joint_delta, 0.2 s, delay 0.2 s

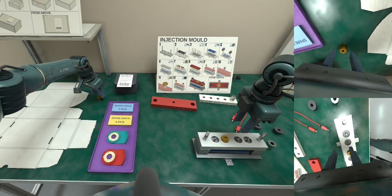R joints 107 69 -113 115 -88 81 -45, 398 -323 140, -1 -1 -100, -100 2 1, 38. L joints 84 21 -111 35 -70 59 -20, 671 257 38, 21 -11 -97, 51 86 1, 44. Torso joints 373. Base. Head 0 43. Camera 113 0 526, 73 0 -68, 0 -100 0

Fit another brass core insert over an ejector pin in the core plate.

L486492503482501493491500 B500500500
